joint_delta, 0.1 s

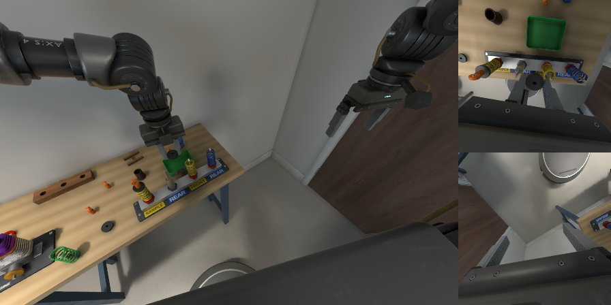R joints -10 137 18 126 -61 37 148, 375 -416 304, 0 0 -100, 0 100 0, 110. L joints 116 10 -111 99 -70 23 12, 512 84 186, -1 1 -100, 24 -97 -1, 35. Torso joints 741. Base. Camera 127 -19 584, 64 -15 -75, -23 -97 0

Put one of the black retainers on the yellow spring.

R498502502499501501502500 L500441484453527515517490 B500500500
